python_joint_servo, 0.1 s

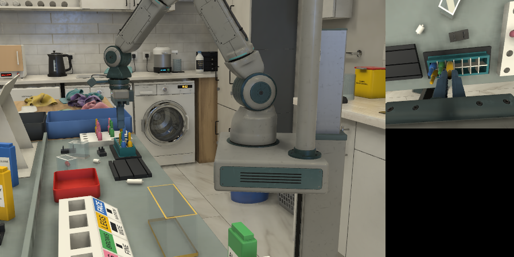R joints -17 24 -26 117 15 42 -41, 496 -33 107, 0 -1 -100, 40 -92 1, 7. Torso joints 538. Base. Camera 110 1258 381, 11 -97 -21, -99 -11 -1
arm.servo_j([-0.304, 0.412, -0.453, 2.038, 0.254, 0.741, -0.717])
arm.gripper.move(0.007)
torso.move(0.538)
base.move(0.000, 0.000, 0.000)

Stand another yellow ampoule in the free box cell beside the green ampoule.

arm.servo_j([-0.299, 0.422, -0.447, 2.043, 0.261, 0.727, -0.723])
arm.gripper.move(0.006)
